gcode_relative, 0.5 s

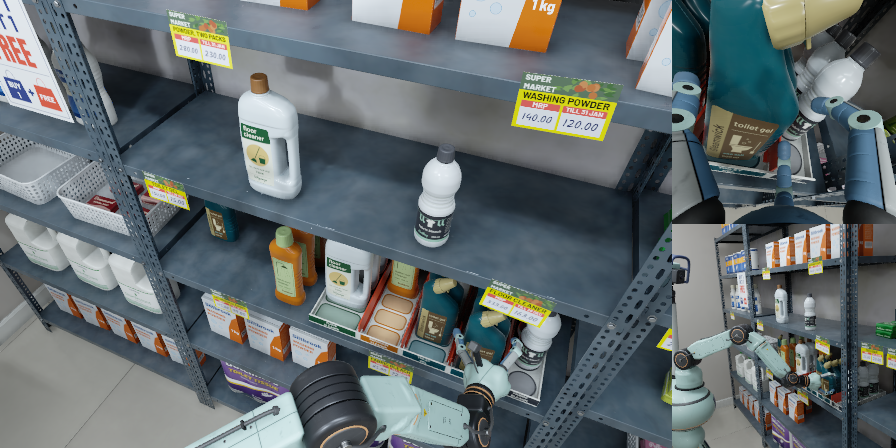R 648 -465 118, 96 -12 -25, -13 -99 0, 106, tips 0 -98 138, 36 22 147, -37 22 147. Base. Camera -39 -378 1071, 66 30 -69, 41 -91 0

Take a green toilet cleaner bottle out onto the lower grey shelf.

G91 G1 X2.3 Y-2.1 Z-3.8 A0.0 B0.0 C1.5 S109.2
M100 (thumb) 0.0 -1.0 -1.2
